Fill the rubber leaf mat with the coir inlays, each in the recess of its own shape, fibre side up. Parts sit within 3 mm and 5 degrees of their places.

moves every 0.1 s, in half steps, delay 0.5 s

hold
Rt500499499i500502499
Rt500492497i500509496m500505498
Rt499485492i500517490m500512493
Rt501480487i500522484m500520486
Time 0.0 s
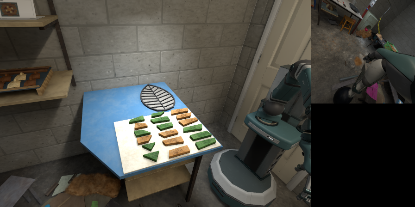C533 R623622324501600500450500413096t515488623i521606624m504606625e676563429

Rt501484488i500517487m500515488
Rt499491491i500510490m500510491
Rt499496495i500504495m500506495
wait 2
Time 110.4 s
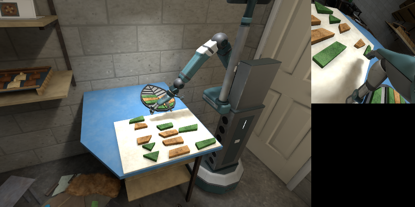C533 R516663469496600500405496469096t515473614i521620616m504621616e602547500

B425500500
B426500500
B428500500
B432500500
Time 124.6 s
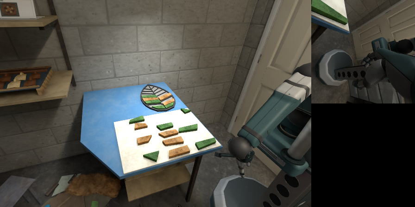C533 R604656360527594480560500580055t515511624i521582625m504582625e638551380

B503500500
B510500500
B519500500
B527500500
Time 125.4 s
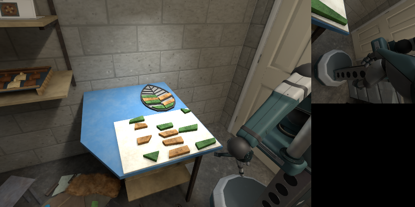C533 R603656364527594480559500580055t515511624i521582625m504582625e636552384

B559500501
B564500501
B568500500
B570500500
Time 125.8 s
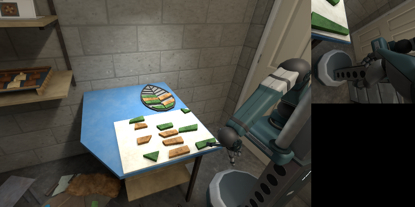C533 R598656380528594480559500580055t515511624i521582625m504582625e631552400

B572500500
B574500501
B574500501
B574500501
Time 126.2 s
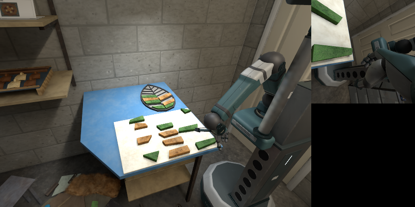C533 R590656404528594480559500581055t515511624i521582625m504582625e623552424

B573500500
B571500500
B567500500
B563500501
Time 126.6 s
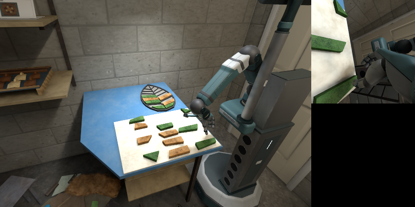C533 R580656433528594480559500581055t515511624i521582625m504582625e613552453

B559500501
B554500500
B548500500
B541500500
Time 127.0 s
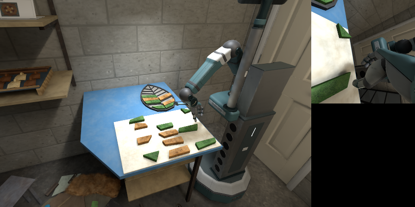C533 R570656462528594480559500581055t515511624i521582625m504582625e604552482

B534500500
B526500500
B519500500
B511500500
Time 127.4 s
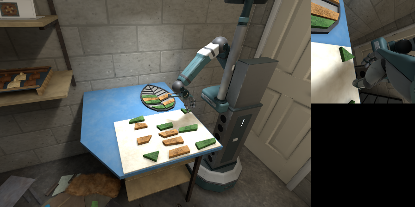C533 R563656483528594480559500581055t515511624i521582625m504582625e596552503

hold
hold
hold
hold
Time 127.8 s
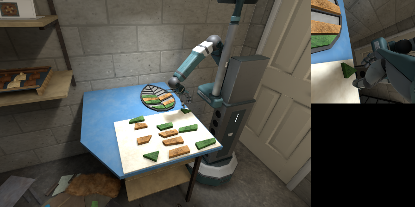C533 R559656495528594480559500581055t515511624i521582625m504582625e593552515

hold
R503510499
R504520498
R506524499502500501500
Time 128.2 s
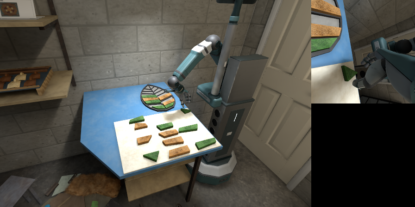C533 R559656495528594480559500581055t515511624i521582625m504582625e592552515

R504522501
hold
R500504500
hold
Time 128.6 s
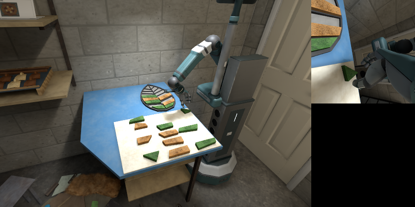C533 R559658495528594480559500581055t515511624i521582625m504582625e592552515

hold
R497510501
R496524499
R496534499
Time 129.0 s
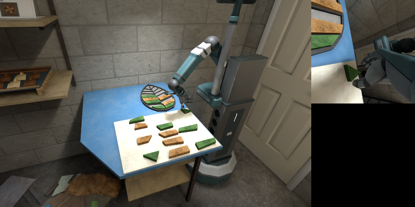C533 R560661495527594480559500581055t515511624i521582625m504582625e591553514

R497536501499500502500
R499530502
R502524501
hold
R501504498
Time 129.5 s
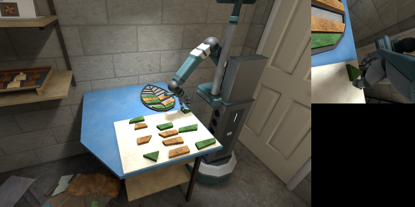C533 R559665495527594480559500581055t515511624i521582625m504582625e589556513

hold
R500500500t500512500i500488500m500488500
hold
Rt500511500i500488500m500488500
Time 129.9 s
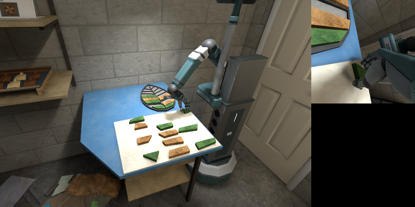C533 R559670495527594480559501581055t515511624i521582625m504582625e587558512

Rt500510500i500488500m500488500
Rt500500499i500499499m500499499
Rt500504499i500500499m500499498
Rt500509498i500499499m500498498
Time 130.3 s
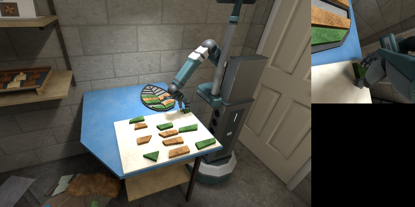C533 R559671495527594480559501581038t515520624i521573626m504573625e587558512

hold
Rt500510498i500495499m500494499
Ri500494498m501493498
hold
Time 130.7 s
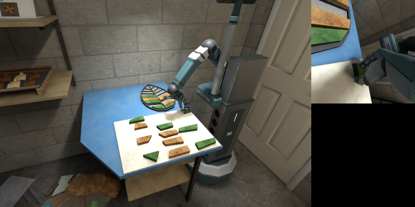C533 R559670495527594480559501581033t516521624i521567625m504571626e587558512

Ri499495499
Rt500510498
R500486500
R500464500
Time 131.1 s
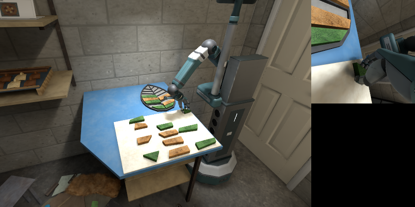C533 R559671495527594480559501581030t516523624i521566625m504571626e587558512

R489450502490494500500
R469450510473484503500
R447456520458472508500
R432462528449460513500
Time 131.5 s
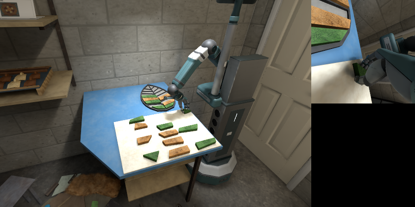C533 R559670495527594480559501581030t515523624i521566625m504571625e587558512

R423468537447452520500
R422470546450446523500
R422470553456442528500
R425470560463440533500
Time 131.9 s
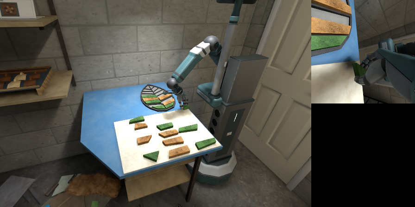C533 R553660496527591467550516585030t515523624i521566625m504571625e591552518

R426474568469438537500
R426478578477438540500
R428484589486436541500
R432492599495436543500
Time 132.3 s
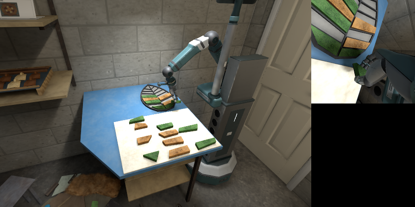C533 R537653505531579447511552585030t515523624i521566625m504571625e593547529

R434502605505436542500
R438510610512440542500
R445518615519444540500
R451526617524448536500
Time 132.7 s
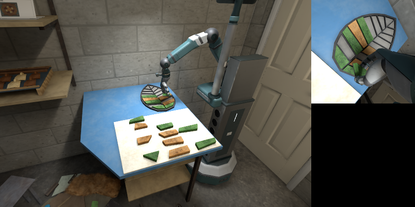C533 R521648522534579449460561568030t515523624i521566625m504571625e595544539

R454532619529452532500
R458534620533454530500
R467534621538458526500
R474530625542460524500
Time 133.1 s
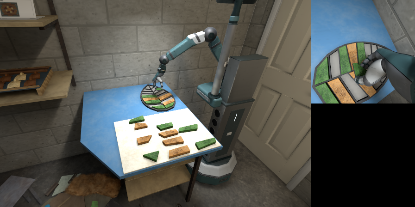C533 R508649545527591469419539544030t515523624i521566625m504571625e594544547

R480528620541464521500
R486524607541470519500
R493526583532478513500
R498532555521486508500
